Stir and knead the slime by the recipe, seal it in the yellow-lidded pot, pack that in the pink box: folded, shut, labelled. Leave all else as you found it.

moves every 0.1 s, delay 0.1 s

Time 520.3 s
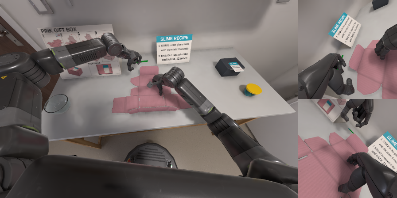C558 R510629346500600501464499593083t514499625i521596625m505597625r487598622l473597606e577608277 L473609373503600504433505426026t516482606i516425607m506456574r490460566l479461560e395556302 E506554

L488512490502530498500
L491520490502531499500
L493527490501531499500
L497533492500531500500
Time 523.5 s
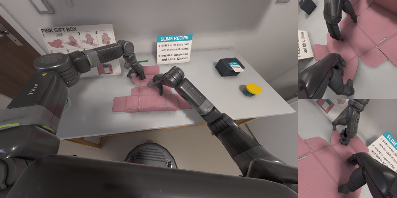C558 R511629347500600501465499594083t513497624i520596626m504595624r487598622l473597606e577608278 L473629368459591498409459493029t516484609i517424606m506456574r490460566l479461560e421560314 E506554

L511501498501500511500i499500502
L512502498501500512500
L514502498502500514500t502492492
L513501498503500515500
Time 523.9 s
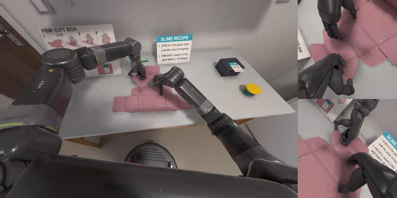C558 R511629347500600501465499594083t513497624i520596625m503595624r487598622l473597606e577608278 L473628369444583500417444491028t517483608i516425607m506456574r490460566l479461560e429557316 E506554

L507498498504500506500i499499502
L500494497504501495500
L494491496504501488500e465493493
L491490496504501487500
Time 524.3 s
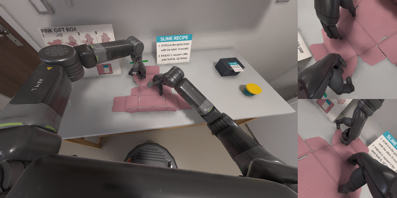C558 R510629347500600501465499594083t514497624i521596626m504595624r487598622l473597606e576608277 L472625368446584505416447489020t518475603i516424609m506456574r490460566l479461560e422555315 E506554

L487495498504501486500t499502500i500501499
L485504499503502484500t498506504
L484510499502502483500t498507504
L486511499502502484500t498506503
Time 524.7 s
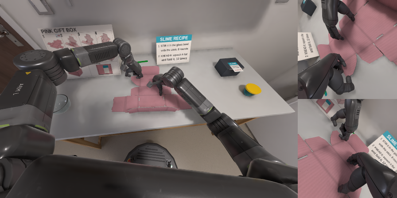C558 R510629347500600501465499594084t514497624i521596626m504595624r487598622l473597606e576608278 L468625367463592510407464489021t517477604i516425608m506456574r490460566l479461560e411556311 E506554

L491509500503502485500
L498508500502502485500
L501507500502502485500
L501507501502502487500
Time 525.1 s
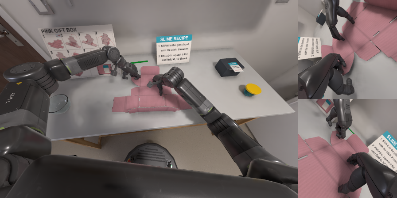C558 R510629347500600501465499594084t514497624i521596626m504595624r487598622l473597606e576608278 L466629367487598515401489491026t516481606i516425608m506456574r490460566l479461560e399565304 E506554

L500504501501501492500
hold
L501500500500500499500
hold
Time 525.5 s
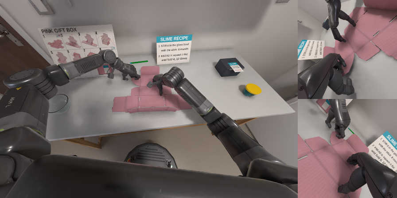C558 R510629347500600501465499594084t514497624i521596626m504595624r487598622l473597606e576608278 L466630367495599516400496492026t516482606i516425608m506456574r490460566l479461560e397567302 E506554

hold
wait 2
L500501502
hold
hold
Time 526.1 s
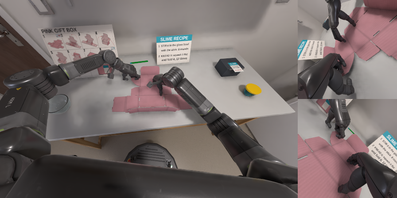C558 R510629347500600501465499594084t514497624i521596626m504595624r487598622l473597606e576608278 L466631367495599516400496492026t516482606i516425608m506456574r490460566l479461560e397568302 E506554

hold
L504502503500503498500
L507504504500505495500
L508506503500505490500
L506506501502503485500e496517493
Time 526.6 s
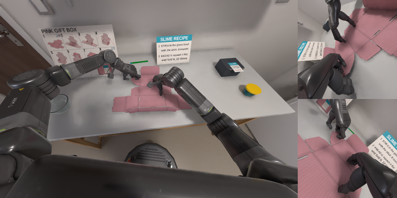C558 R510629347500600501465499594084t514497624i521596626m504595624r487598622l473597606e576608278 L468631368501599516400501497026t516482606i516425608m506456574r490460566l479461560e399571302 E506554

L508504501502502487500i500499499e497513494
L512501501502501492500
L515498501503501495500i500499500
L513497501504501496500
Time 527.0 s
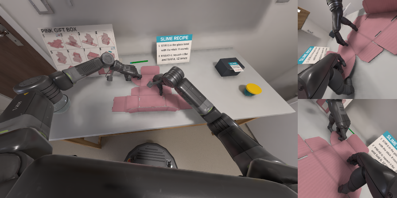C558 R510629347500600501465499594084t514497624i521596626m504595624r487598622l473597606e576608278 L473632368517597519401517500026t516482606i516424607m506456574r490460566l479461560e399575300 E506554

L510490501506501495500
L510483500508501495500
L511480500509501496500t501500500i500501500
L515481500509502496500
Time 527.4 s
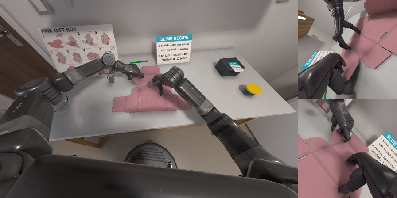C558 R510629347500600501465499594084t514497624i521596626m504595624r487598622l473597606e576608278 L477627369523593528403523503027t516482606i516424608m506456574r490460566l479461560e397575299 E506554

L518483500508502494500
L520486500506503492500
L521491500506504490500
L522495500507505489500e508515499
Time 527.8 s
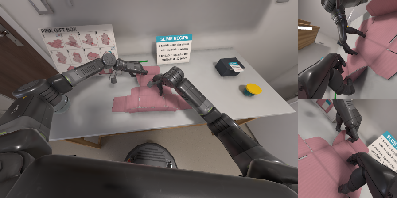C558 R510629347500600501465499594084t514497624i521596626m504595624r487598622l473597606e576608278 L485620369533587536406532510027t517482607i516425607m506456574r490460566l479461560e398579298 E506554

L523500499505505489500t499499500e512518499
L522504500502505489500
L519510500500505490500
L516513500500504491500
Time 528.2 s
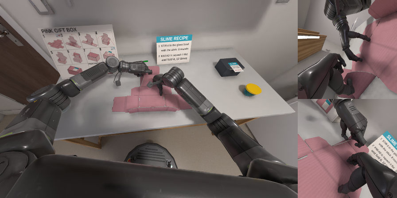C558 R510629347500600501465499594084t514497624i521596626m504595624r487598622l473597606e576608278 L494621369549578538413545518026t516482607i516425607m506456574r490460566l479461560e404587298 E506554

L512515500500503493500
L508515500500502495500
L505513501
L503510501
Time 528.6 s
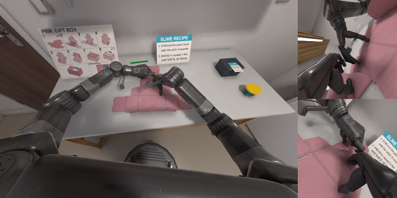C558 R510629347500600501465499594084t514497624i521596626m504595624r487598622l473597606e576608278 L498626368557574536418553522026t516481606i516425607m506456574r490460566l479461560e409593297 E506554

hold
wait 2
Lt501501500i500499500
hold
hold
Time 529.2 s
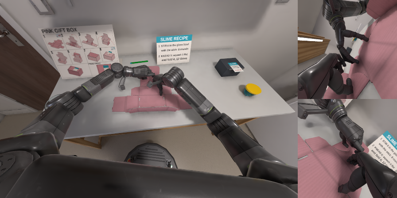C558 R510629347500600501465500594084t513497624i521596625m503596624r487598622l473597606e576608278 L498626369557573537418553522025t515481606i516425607m506456574r490460566l479461560e409593297 E506554

Lt502502500
hold
L503507500i500499501
hold
Lt503502501
L502507500
hold
hold
Lt503502500
Lt503503500
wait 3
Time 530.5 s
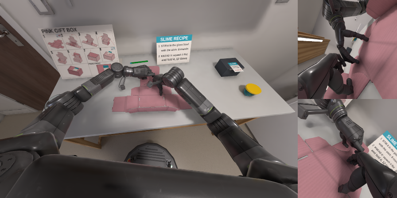C558 R510629347500600500465500594084t513498624i521596625m503596624r487598622l473597606e576608278 L499626369557573537418553522026t516481606i516425608m506456574r490460566l479461560e409593297 E506554

hold
Lt503503500
hold
hold
Lt504503500
hold
hold
hold
Lt504503500
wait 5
R501504497 L496496501499496509500
R501492497 L488485501498492519500e474459511
R501481498 L480480501496489525500i500499500e473441515
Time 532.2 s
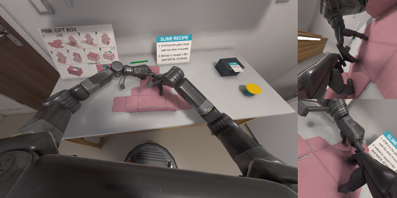C558 R510628345501600499465501594085t515497625i521597625m504598625r487598622l473597606e576607277 L496624368545581538411542517028t520484607i516424608m506456574r490460566l479461560e404586298 E506554

R501471499t500499500i500501500m500499501 L474482499494487525500t499500500i500500499e480436514
R503471499m500499500 L477477493490483519500t497498500e485439509
R503482499 L486481492492486509500t496498500i500501500e490460504
L496490495496493502500
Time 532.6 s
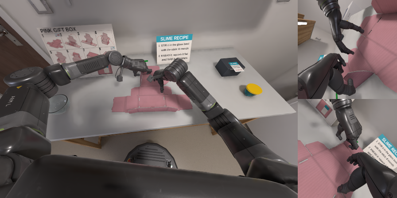C558 R511618346501600499465501594086t515496625i521598625m504598625r487598622l473597606e576604281 L486616367515592535402518495027t517483607i516424607m506456574r490460566l479461560e397563302 E506554

R501500500
hold
hold
hold
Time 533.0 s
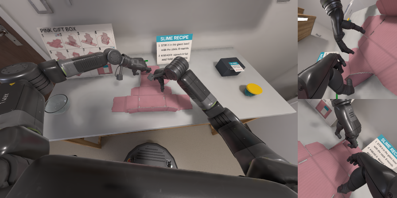C559 R511618346501600499465502593086t515496625i521598625m504598625r487598622l473597606e576604281 L486616366515593534402518494027t516482607i516425608m506456574r490460566l479461560e397562302 E506554

R507491500501495501500 L499491494497494501500
R513483503502490501500 L496484490494489502500
R517478504502488502500 L496480487492486503500
R517480504501486502500 L496482486492486503500
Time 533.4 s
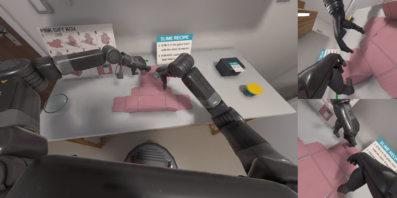C559 R515612347499600501454499589086t515496625i521598625m504598625r487598622l473597606e581601281 L485611363509595528403515480026t516482607i516425608m506456574r490460566l479461560e395555301 E506554

R526481508502480502500 L496482488492486503500
R536481513503473503500 L495483488492484502500
R542480515504469504500 L498486486492478500500
R540480514504471504500 L500489484493472498500
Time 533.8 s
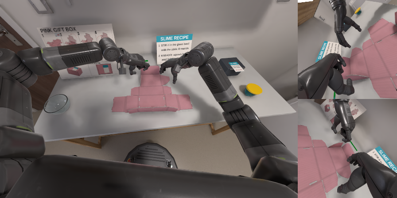C559 R526606351496600503430495572086t515496625i521598625m504598625r487598622l473597606e588596281 L482605359502598520409510460026t516482607i516425608m506456574r490460566l479461560e394550301 E506554

R525487508503482502500 L502492483493468497500e502491501
R509494503502493501500 L503494482493467497500
L504495481494467497500
R500500499500500500500 L504496481494467497500
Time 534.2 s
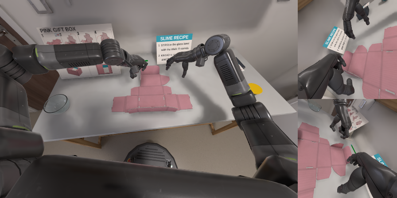C559 R534601354492600505416490554086t515496625i521598625m504598625r487598622l473597606e593591282 L483602351499599510435507424026t516482607i516425608m506456574r490460566l479461560e393546300 E506554

L504496481494467497500
L504496482494469497500e519496511
L503497488496480499500
L501499494498492500500
